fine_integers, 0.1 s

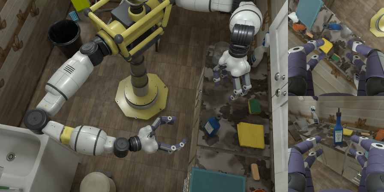R 715 -305 190, 39 88 -26, 92 -40 1, 114, tips 29 -70 234, 29 70 234, -29 70 234, -29 -69 234. L 767 26 367, 24 -18 -96, -93 26 -28, 88, tips 29 57 235, 29 -57 235, -29 -57 235, -29 57 235. Camera 915 -662 1526, -34 26 -90, 68 73 -5
71456,-30546,18996,-17373,-11459,-13338,11445,2949,-7003,23444,2948,7002,23415,-2948,7002,23415,-2948,-6922,23416,76698,2606,36704,-18102,24222,-4367,8800,2948,5682,23516,2948,-5678,23477,-2948,-5676,23477,-2948,5669,23478

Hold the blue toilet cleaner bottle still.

74072,-27206,17420,-17063,-11573,-13266,11475,2949,-7009,23441,2948,7036,23417,-2948,7035,23417,-2948,-6956,23418,78389,-47,36193,-17304,24438,-3818,8830,2948,5682,23522,2948,-5719,23482,-2948,-5718,23482,-2948,5711,23483
